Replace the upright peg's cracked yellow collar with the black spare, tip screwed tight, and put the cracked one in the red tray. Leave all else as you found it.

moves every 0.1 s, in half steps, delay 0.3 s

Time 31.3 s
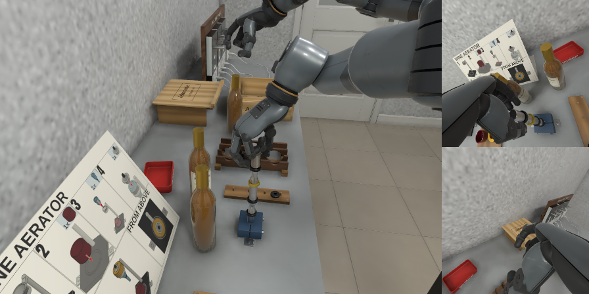C533 R508561453462591485462500593028t517516608i527577609m506544575r487540567e607531490 L520597391517599504596483523034t517478624i526428625m506427624r487459563e551517308

L503500501502600499500
L500498500499594498500e504476494
L500500500499590498500
L501498502502586499500
L502500499500584500500
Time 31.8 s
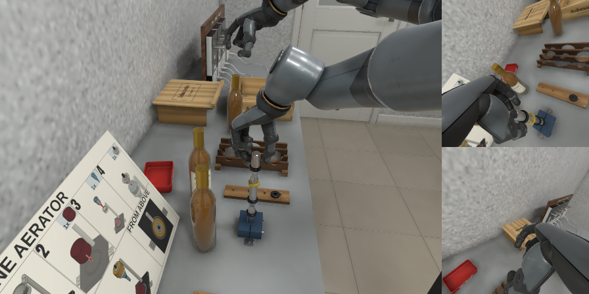C533 R508560453462591485462500593028t517516608i527577609m506544575r487540567e607531490 L520597391512598487570483431034t517478624i526428625m506428624r487460566e553514297

L501500497500584500500e495530515
L504500499499586498500
L504500499499594498500
L504500499500602500500e494542549
L501500497500608500500
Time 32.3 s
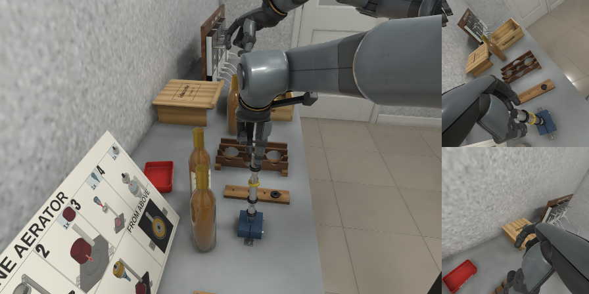C533 R508561453462591485462500593028t517516608i527577609m506544575r487540567e607531490 L520597390499598483497483402034t517478624i526428625m506428624r487460566e552516298

L501500497498610501500
L501502497498610501500e506514581
L499500498498610501500
L499498496498610501500
L499500496499610503500e512498557
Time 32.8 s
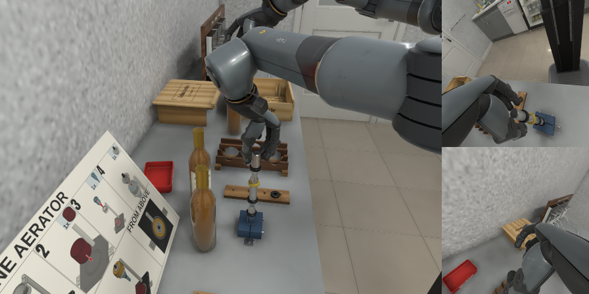C533 R508561453462591485462500593028t517516608i527577609m506544575r487540567e607531490 L520597390485599491417483447034t517478624i526428625m506428624r487460566e551528312

L497500497499604503500
L497500497497594503500
L497498497498578501500e506488515
L497498499498558501500
L500500500499536503500
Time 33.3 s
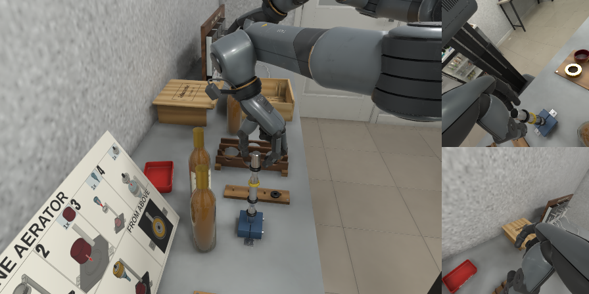C533 R508561453462591485462500593028t517516608i527577609m506544575r487540567e607531490 L520597390485598509412483544034t517478624i526428625m506428624r487460566e554528329

L500502500501516502500
hold
hold
hold
L500498500500496500500t500495500i500504500m500504500
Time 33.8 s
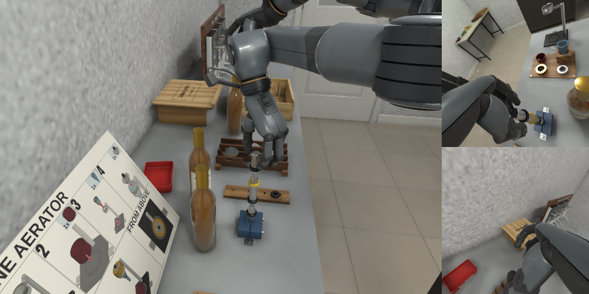C533 R508561453462591485462500593028t517516608i527577609m506544575r487540567e607531490 L520597390490598514442482580034t517478624i526428625m506428624r487460566e554526331

hold
L502500499500496500500t500495500i500505500m500504500
L502500499500494500500t500496500i500505500m500504500
Lt500496500i500505500m500504500
L500500500500496500500t500496500i500505500m500504500
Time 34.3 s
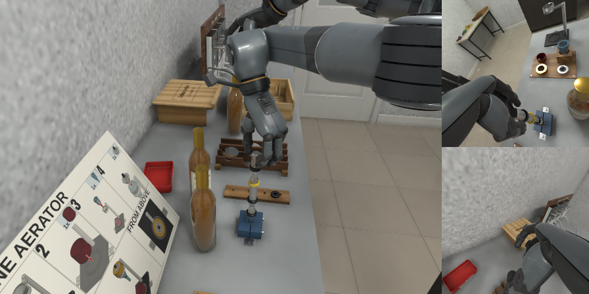C533 R508561453462591485462500593028t517516608i527577609m506544575r487540567e607531490 L519597390489598514441482578027t517474624i526431625m506431624r487460566e554526331

L500500500500492500500t500496500i500505500m500504500
L500500500500486500500t500496500i500505500m500504500
L502500499500474500500t500496500i500499500m500505500
L502500499500460500500t500501500i500499500m500505500
L501500502500440500500t501493498i500505499m500502499e499502492
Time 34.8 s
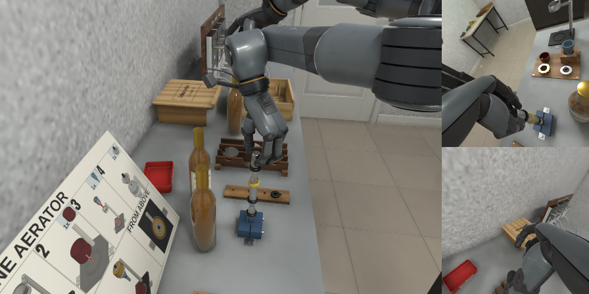C533 R508561453462591485462500593028t517516608i527577609m506544575r487540567e607531490 L519597390489598513436482574015t517469624i525438625m506437624r487460566e554527331

L501500502500422500500t502487496i499508498m500503498r500500497
L500500500500408500500t502484495i499509497m500504497e492502467
L500500500500398500500t502487496m500504498r500500497
L501500502502396499500t502487496r500500497e488494438
L501500502503396501500t503485495i499509497m500504498r500500497
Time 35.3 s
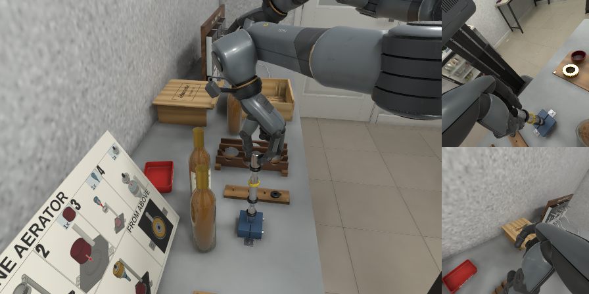C533 R508561453462591485462500593028t517516608i527577609m506544575r487540567e607531490 L520597390483598505406482530012t516467623i525438625m506440624r487459565e554528329

L501500502501394502500t503483495i499510497m500505498r500500497
L501498502500394500500t503483494r500500497e496480425
L501500502502394499500
L499500503503396501500t504483494r500499498
L499498503501402502500e506450457
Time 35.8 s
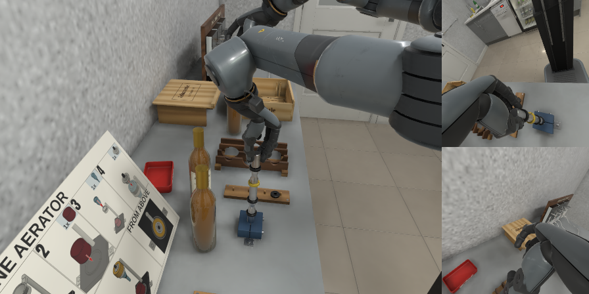C533 R508561453462591485462500593028t517516608i527577609m506544575r487540567e607531490 L520597390487598487431482430011t516467623i525439625m506440624r487459560e551525309

L499498503500408500500e508426482
L499498503502414499500r500499499
L499498503503418501500
L499498503501422502500
L499498503500440500500e503488501
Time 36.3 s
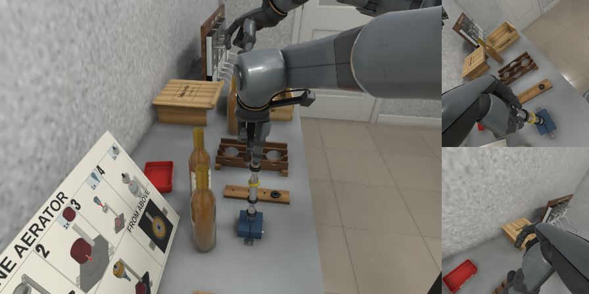C533 R508561453462591485462500593028t517516608i527577609m506544575r487540567e607531490 L520597390501598482506482402011t516467623i525438625m506441624r487458558e552514299

L499498504502458499500
L500500500500510500500e501496502
hold
hold
hold
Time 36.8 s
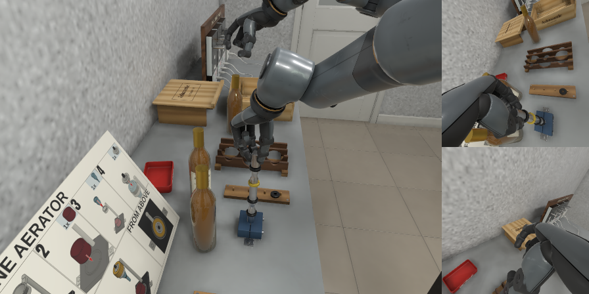C533 R508560453462591485462500593028t517516608i527577609m506544575r487540567e607531490 L520597390510599486554483418011t516467623i525439625m506441624r487458557e554506299

hold
L501500502500484500500t502486495m500503498r500499499
L501500502500466500500t502488497i499508498m500502499
L501498502498444501500t503487496i499509497
L498498501498424501500m500503499
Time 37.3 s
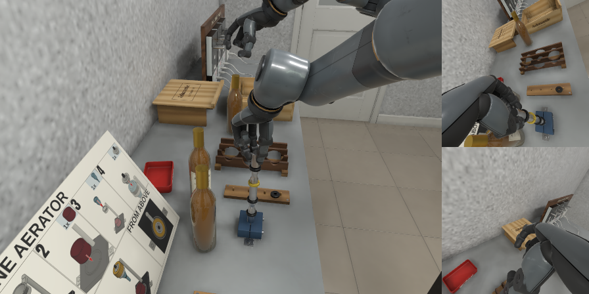C533 R508561453462591485462500593028t517516608i527577609m506544575r487540567e607531490 L520597390508598485548483414011t517467623i525438625m506441624r486458557e554505300

L498500501500410500500t503485495m500504498e497504520
L498498501502400499500t504483495i499510497m500505498
L499498503500396500500t504482494e496504548
L499498503500396500500
L498498501501396502500e500508558
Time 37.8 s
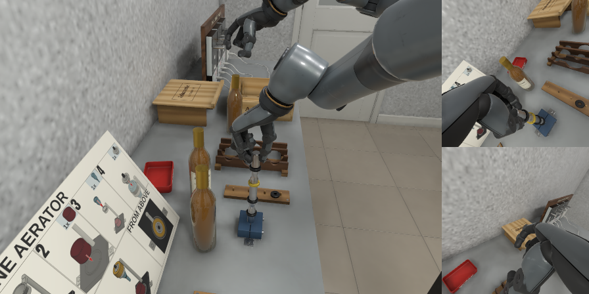C533 R508560453462591485462500593028t517516608i527577609m506544575r487540567e607531490 L520597390517598493591482462011t516467623i525439625m506441624r486457556e553505302

L498498501500394500500
L498498501497394499500
L498498501498396501500e505520556
L500498500500404500500
L500498500500412500500
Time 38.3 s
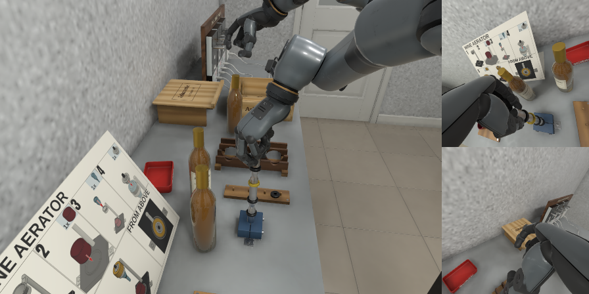C533 R508560453462591485462500593028t517516608i527577609m506544575r487540567e607531490 L520597390515598511581482556011t516467623i525439625m506441624r486457556e553508316

L498498501499430498500
L498498501499452498500e506510521
L498498501502476499500
L498498501502492499500
hold
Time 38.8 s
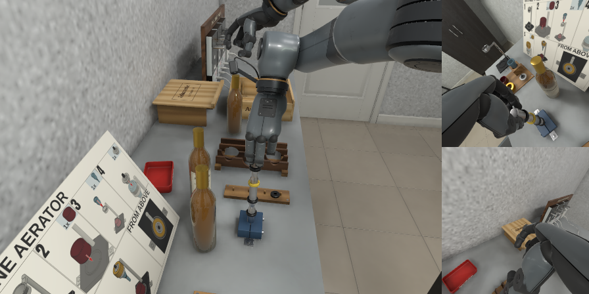C533 R508561453462591485462500593028t517516608i527577609m506544575r487540567e607531490 L520597390503599517518483597011t516467623i525439625m506440624r486457556e554515328

Li499511496
Lt503487496i499509497m500504498
L498498501500502500500t501496499i500503499m500501499
L498498501500506500500t500501500i500499500m500499500
L498498501500518500500t500501500i500499500m500499500
L498498501502530499500t500502500i500499500m500498500
L498500501501552497500t500502500i500498500m500498500
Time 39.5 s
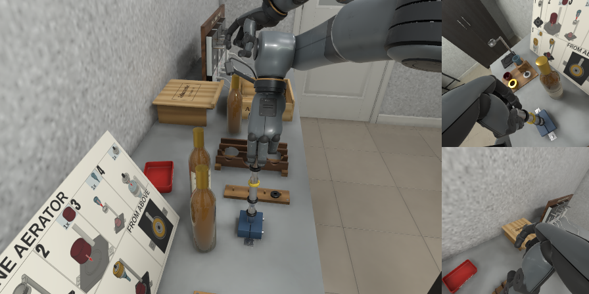C533 R508560453462591485462500593028t517516608i527577609m506544575r487540567e607531490 L520597390502598517511483598011t516467623i525438625m506440624r486457556e554515329

L496500501499574498500t500506500i501494500m500494500r500501502e496480472
L498500501500592500500t501509500i501491499m500489500r500502505
L498500501500602500500i501494499m500490500r500503506e496472448
L501500502500608500500m500496500r500502507
L501500502500608500500r500501505e500478441
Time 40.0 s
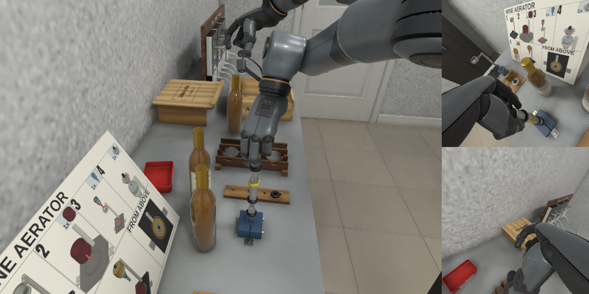C533 R508561453462591485462500593028t517516608i527577609m506544575r487540567e607531490 L519597391509598515549482585019t516471623i525434625m506436624r486457556e553512324

L503500501500608500500r500500504
L501500502500610500500e502490442
L501502502501608497500
L503500501501606497500e505494460
L502500499502598499500
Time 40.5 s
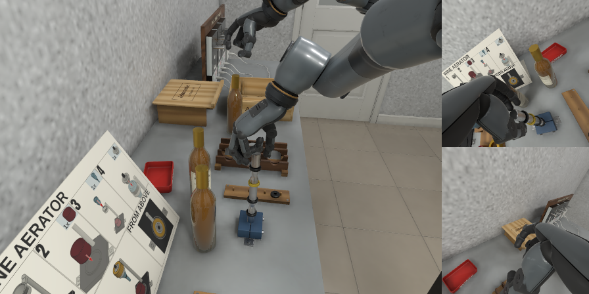C533 R508561453462591485462500593028t517516608i527577609m506544575r487540567e607531490 L520597391517598500598483503034t517478623i526428624m506428624r487460566e553506310

L500500500500588500500e504484494
L500500500500582500500
L501498502500578500500
L502500499499576498500e494530496
L503500497499578498500
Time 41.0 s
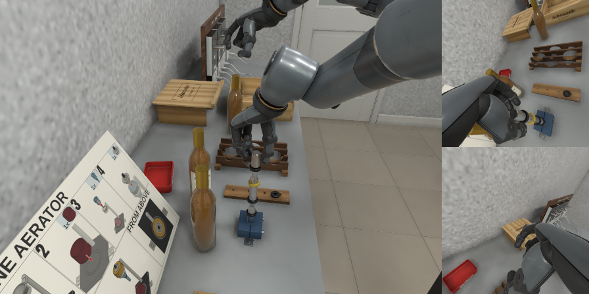C533 R508560453462591485462500593028t517516608i527577609m506544575r487540567e607531490 L520597390510598485558482421034t517478623i526428624m506428624r487460567e554504301

L503500497500586500500
L501502497500592500500e490564519
L502502499500600500500
L502500499498606501500e497546555
L502500499498610501500
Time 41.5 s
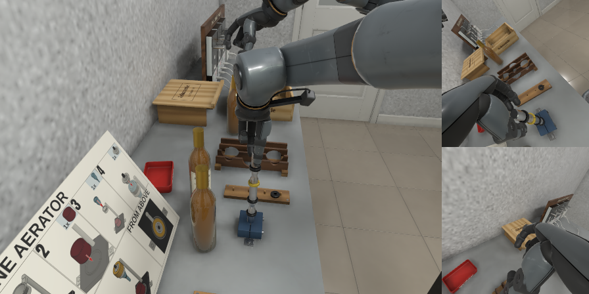C533 R508561453462591485462500593028t517516608i527577609m506544575r487540567e607531490 L520597390498598482488482402034t517478623i526428624m506428624r487460567e552514300

L501500497498610501500e503524578
L501500496498610501500
L501498496498610501500e512502572
L499498496498610501500
L497498497499608503500
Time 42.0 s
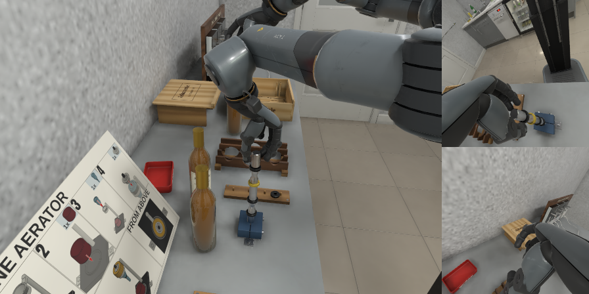C533 R508561453462591485462500593028t517516608i527577609m506544575r487540567e607531490 L520597390484598493411483457034t517478623i526428624m506428624r487460567e551526315

L497500499499600503500e509494537
L495500498497586503500
L496500499499566503500
L497500499499544503500
L499498498499522503500
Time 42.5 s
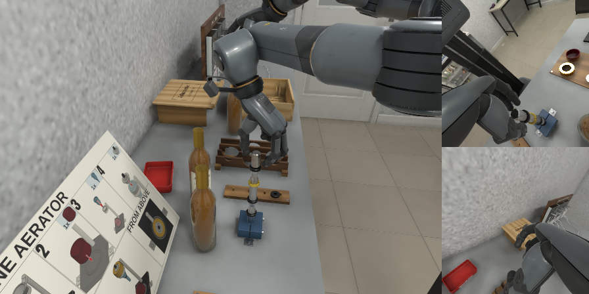C533 R508561453462591485462500593028t517516608i527577609m506544575r487540567e607531490 L520597390486598511417483553034t517478623i526428624m506428624r487460567e554526330

hold
L500500500500500500500
hold
L500500500t500497500i500502500m500502500
L500500500500498500500t500496500i500504500m500504500
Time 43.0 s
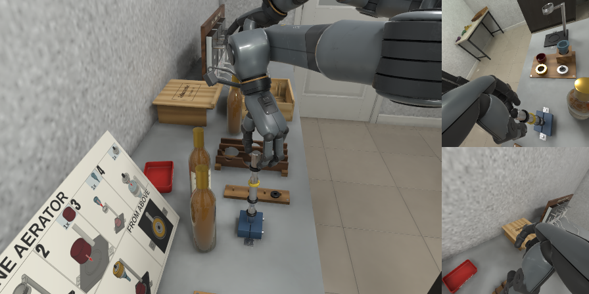C533 R508561453462591485462500593028t517516608i527577609m506544575r487540567e607531490 L520597390489598514441482579034t517478623i526428624m506428624r487460567e554526331

L500500500500496500500t500496500
L500500500500496500500t500496500i500504500m500504500
L499500498500496500500t500496500i500504500m500504500
L500500500500494500500i500504500m500504500
L500498500500494500500t500497500i500504500m500504500
L502498499500492500500t500497500i500504500m500504500
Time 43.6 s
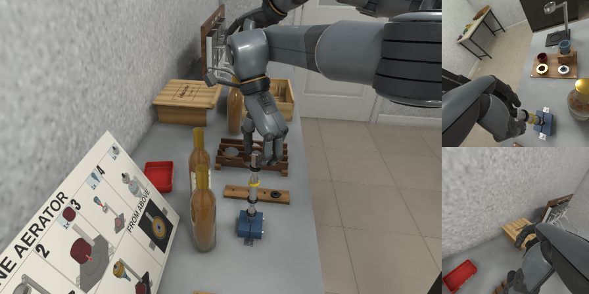C533 R508561453462591485462500593028t517516608i527577609m506544575r487540567e607531490 L520597390489598514440482578025t517474623i525432624m506432624r487460567e554526331

L502500499500486500500t500496500i500504500m500504500
L502500499500474500500t500496500i500504500m500504500e500496500
L502500499500460500500t500501500i500499500m500504500
L501500502500438500500t501495498i500502499m500501499
L501500502500420500500t502488496i500505498m500503498r500500497
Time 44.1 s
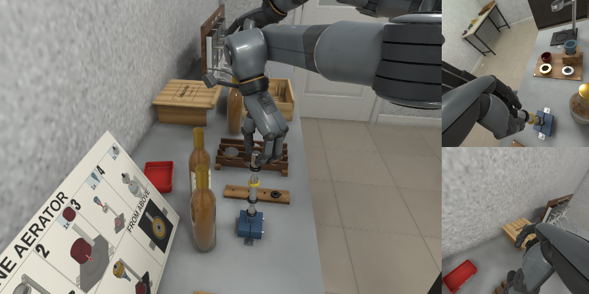C533 R508561453462591485462500593028t517516608i527577609m506544575r487540567e607531490 L520597390488598513433482572015t517469624i525438625m506438624r487460567e554526331

L500500500501406502500t502487496i499507498m500503498e490502461
L502500499501398502500t502488496m500504498r500500497
L502500499502394499500t502486496i499508498m500505498r500500497e487492436
L501500502502394499500t502485495i499508497r500500497
L501500502500394500500t503483495i499509497m500506498r500500497e492482426
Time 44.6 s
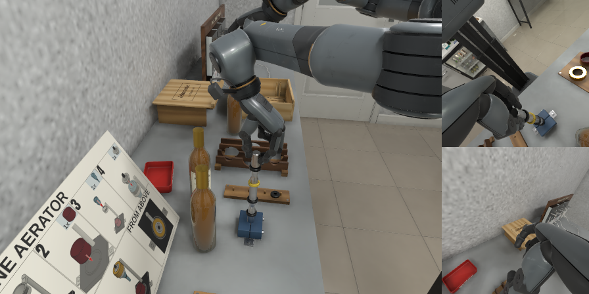C533 R508561453462591485462500593028t517516608i527577609m506544575r487540567e607531490 L520597390482598503403482518012t517467623i525438624m506440624r487460564e553527327

L501500502501396502500t503484495r500500497
L501500502501394502500e501466432
L498500501503396501500r500499498e505448445
L499500503503404501500
L499498503500410500500e512422491
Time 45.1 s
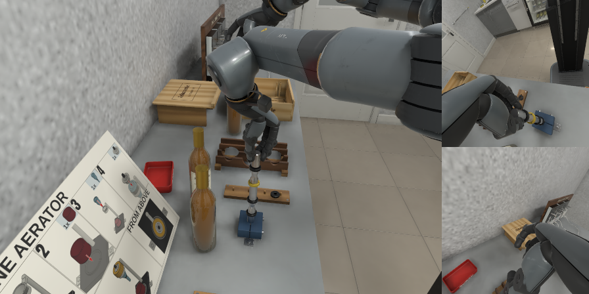C533 R508561453462591485462500593028t517516608i527577609m506544575r487540567e607531490 L520597390488598486433482428011t516467623i525439624m506441624r487460560e551523309

L499498503500416500500r500499499
L499498503500424500500e518420525
L499498503502428499500
L499498503500428500500i499508498r500499499e510466516
L501498502500426500500i499507498m500505498e495516487
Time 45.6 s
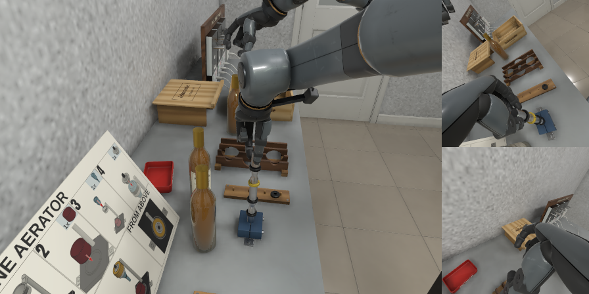C533 R508560453462591485462500593028t517516608i527577609m506544575r487540567e607531490 L520597390503598482515482403011t516468623i525439624m506441624r487459558e553505302

L498500501501422502500t504483494i499508497m500505497e488540479
L498498501501412502500
L498498501500400500500
L499498503500394500500t503484495e497508544
L497498503500392500500
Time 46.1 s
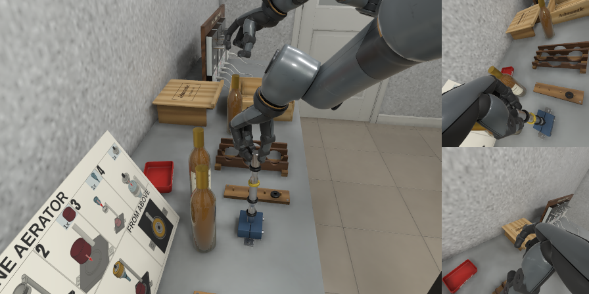C533 R508561453462591485462500593028t517516608i527577609m506544575r487540567e607531490 L520597390514598488574482435011t516468623i525439624m506441624r486457556e554501303

L498498501500392500500e499510560
L498498501500394500500
L498498501500394500500
L498498501500394500500e504524558
L498498501499400498500
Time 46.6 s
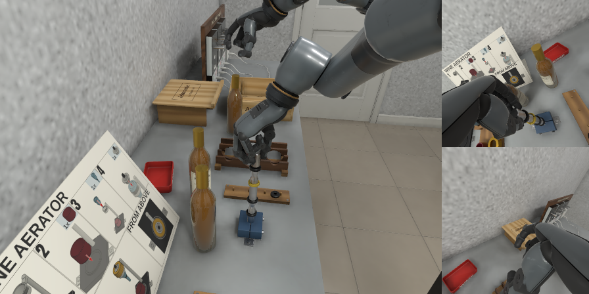C533 R508560453462591485462500593028t517516608i527577609m506544575r487540567e607531490 L520597390517598505595482526011t516467623i525439624m506441624r486457556e553504314

L500498500499410498500t505483495
L500498500499428498500
L498498501499448498500e508504527
L498498501500472500500
hold
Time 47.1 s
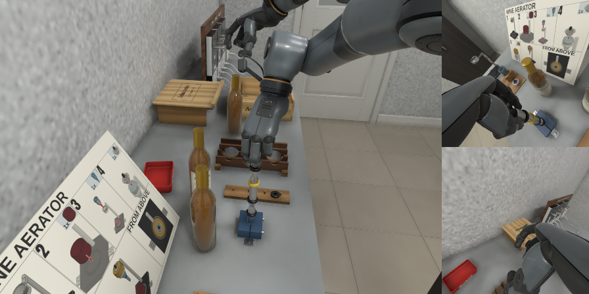C533 R508560453462591485462500593028t517516608i527577609m506544575r487540567e607531490 L520597390506598517535482592011t516467623i525439624m506440624r486457556e554511327

hold
hold
L498500501500500500500
hold
hold
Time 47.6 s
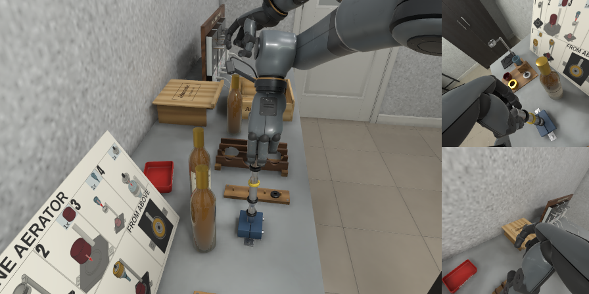C533 R508560453462591485462500593028t517516608i527577609m506544575r487540567e607531490 L520597390501598517511483598011t516466623i525438624m506440624r486457556e555511331

hold
L497500499501502497500t503490497i499506498m500505498
L496498499501506497500t501498500i500502500m500501500
L496498499501516497500t500501500i500499500m500499500
L496498499499530498500t500501500i500499500m500498500
L496500501499552498500t500502500i500498500m500498500
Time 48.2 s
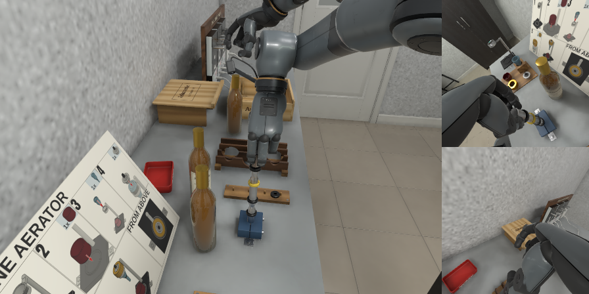C533 R508560453462591485462500593028t517516608i527577609m506544575r487540567e607531490 L520597390502598517513483598011t517467623i525438624m506440624r486457556e555511331

L498500501499574498500t500502500i500497500m500497500
L498500501500592500500t500507500i501493500m500493500r500501502e496472459
L501500502502602499500t500508500i501493500m500491500r500502506
L501500502499608498500m500494500r500503507e498474448
L501500502500608500500r500501506
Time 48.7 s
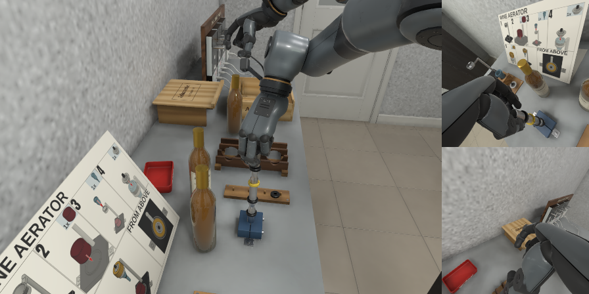C533 R508561453462591485462500593028t517516608i527577609m506544575r487540567e607531490 L519597391510598514557483581018t516470624i525435625m506436624r486457556e554509326

L501500502500608500500r500500504
L503500501499608498500r500500503e500492442
L502502499501608497500
L502500499502606499500e504494458
L502500499502596499500e506486481
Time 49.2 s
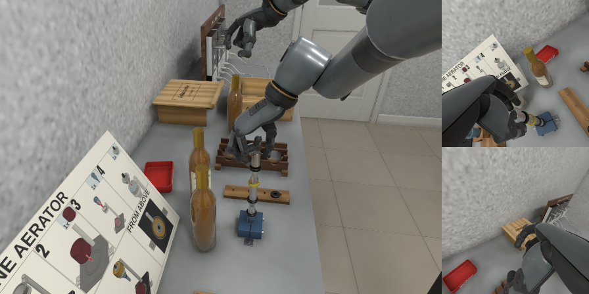C533 R508561453462591485462500593028t517516608i527577609m506544575r487540567e607531490 L520597391517598498598482493032t516477624i526428625m506429624r487460565e554503311

L499498503500582500500
L501500502500576500500
L501500502499574498500e497510499
L501500497499574498500
L502500499500576500500
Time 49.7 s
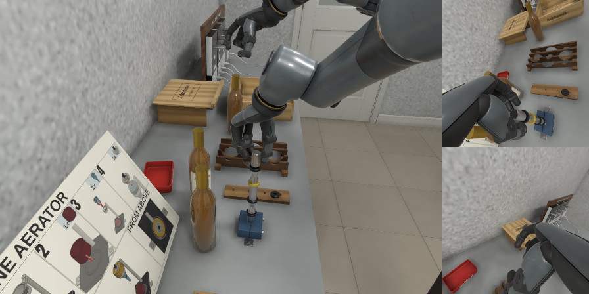C533 R508561453462591485462500593028t517516608i527577609m506544575r487540567e607531490 L520597391508598484548482414033t516478624i526428625m506429624r487460566e555501303

L501500497500582500500e487566494
L503500497500590500500
L504500499500598500500
L501502497498604501500e493552550
L501500497498608501500
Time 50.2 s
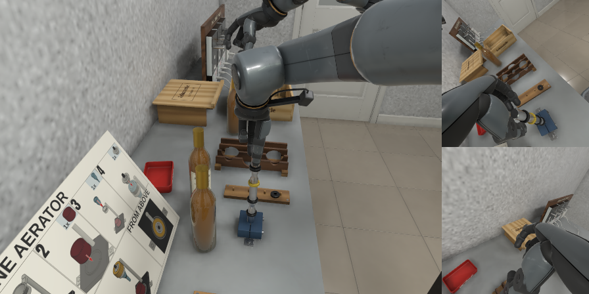C533 R508560453462591485462500593028t517516608i527577609m506544575r487540567e607531490 L520597390497598483484482403033t516478624i526428625m506429624r487460566e552511301

L501500497498610501500e502524574
L501500497498610501500
L499498498498610501500e511508577
L499500496498610501500
L499500496499610503500
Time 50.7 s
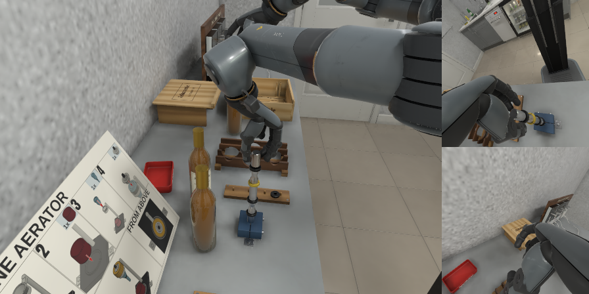C533 R508561453462591485462500593028t517516608i527577609m506544575r487540567e607531490 L520597390484598494410483461033t516478624i526428625m506429624r487460566e551524314

L497500499497602503500e511496543
L495498498497592503500
L495498498499572503500
L497500499498552501500
L497500499498530501500
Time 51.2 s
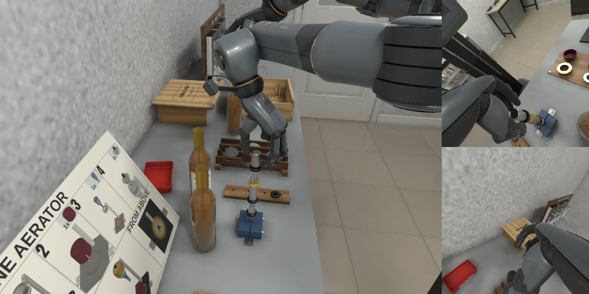C533 R508561453462591485462500593028t517516608i527577609m506544575r487540567e607531490 L520597390486598511418482555033t516478624i526428625m506429624r487460566e554526329

L500500500
hold
hold
L500498500501498502500t501495500i500504500m500504500e499494498
L500498500501496502500i500505500e500492500
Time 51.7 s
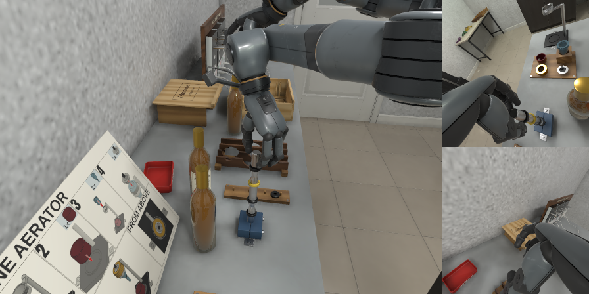C533 R508561453462591485462500593028t517516608i527577609m506544575r487540567e607531490 L520597390490598514442483579033t516478624i526428625m506429624r487460566e554526331

L499500498500494500500t500495500i500505500m500504500
Lt500496500i500505500m500504500
L502500499500496500500t500497500i500505500m500504500
L503498501500494500500t500496500i500505500m500504500
L500500500500490500500t500496500i500505500m500504500
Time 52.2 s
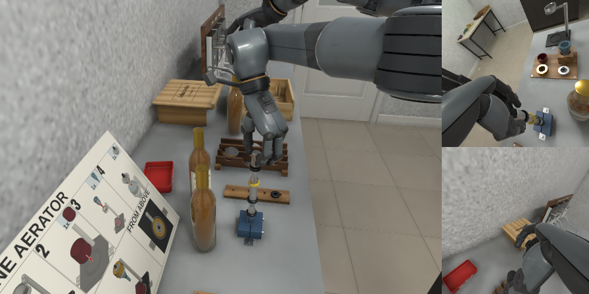C533 R508561453462591485462500593028t517516608i527577609m506544575r487540567e607530490 L519597390489598514439482577023t517472624i525433625m506433624r487460566e554525331

L500500500500486500500t500496500i500505500m500504500
L502500499500476500500t500501500i500500499m500504501
L502500499500462500500t500499499i500502499m500499500
L501500502500440500500t501491498i500505499m500502499e498504494
L501500502502420499500t502484496i499508498m500505497r500500497
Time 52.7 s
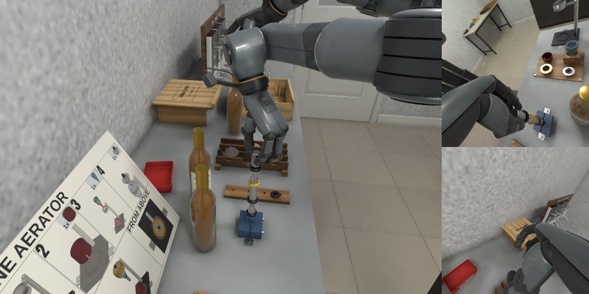C533 R508561453462591485462500593028t517516608i527577609m506544575r487540567e607530490 L520597390488598513432482571014t517469624i525439625m506439624r487460566e554525331

L501500502503408501500t502486496e489498466
L503500501500400500500i499508497r500500497
L501500502500396500500t502486495i499509497m500506497r500500497
L501500502500394500500t503484495i499509497m500507497r500500497e489488429
L499500503501394502500t503482494i499510497m500508497r500500497
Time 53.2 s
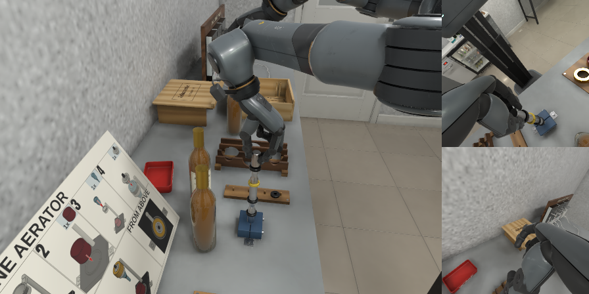C533 R508560453462591485462500593028t517516608i527577609m506544575r487540567e607531490 L520597390482598502402482510012t516467623i525439625m506439624r487460564e553526327

L499500503501394502500r500500497e495474429
L499500503501394502500
L497500503502396499500r500499498e505452449
L496500501502400499500
L497500503501406502500e512422491
